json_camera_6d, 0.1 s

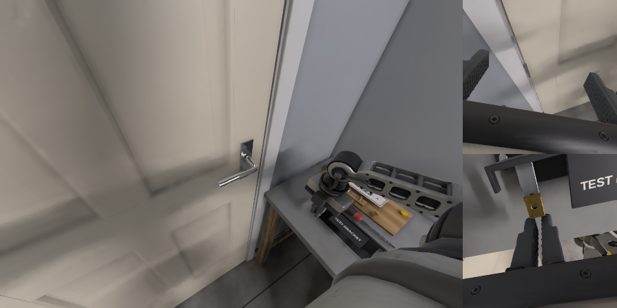R 275 187 554, 0 75 66, 50 57 -65, 6. L -480 104 -61, -23 -13 96, 96 16 25, 110. Base. Head -26 41. Camera 1364, 0 -75 -66
{"right": {"position": [0.275, 0.187, 0.554], "rotation": [0.865, -0.331, 0.378, 0.502, 0.572, -0.648], "gripper": 0.006}, "left": {"position": [-0.480, 0.104, -0.061], "rotation": [0.183, -0.979, -0.086, 0.956, 0.156, 0.249], "gripper": 0.110}, "base": [0.000, 0.000, 0.000], "head": [-0.451, 0.720]}

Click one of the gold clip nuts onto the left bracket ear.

{"right": {"position": [0.287, 0.183, 0.559], "rotation": [0.865, -0.331, 0.377, 0.502, 0.572, -0.649], "gripper": 0.008}, "left": {"position": [-0.480, 0.104, -0.061], "rotation": [0.183, -0.979, -0.086, 0.956, 0.157, 0.249], "gripper": 0.110}, "base": [0.000, 0.000, 0.000], "head": [-0.449, 0.719]}
